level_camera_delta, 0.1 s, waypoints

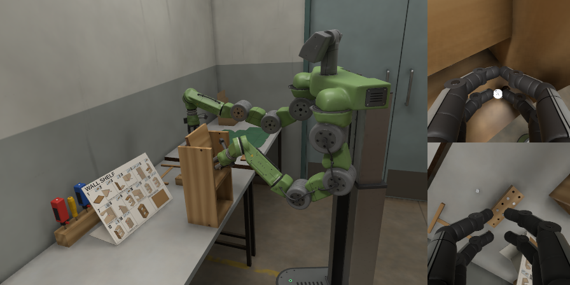R -158 582 1623, 0 100 0, 31 0 -95, 14, tips 19 -15 146, 18 15 147, -18 15 147, -18 -15 146. L -27 618 1326, -42 61 67, 84 -1 54, 0, tips 19 7 146, 18 -6 146, -18 -14 147, -18 12 147. Base. Camera 862, -3 35 94, 100 8 0

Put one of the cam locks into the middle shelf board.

R501499500500500500500 L498509502500500501500t500498499i500503499m500506498r500494498 B500500500
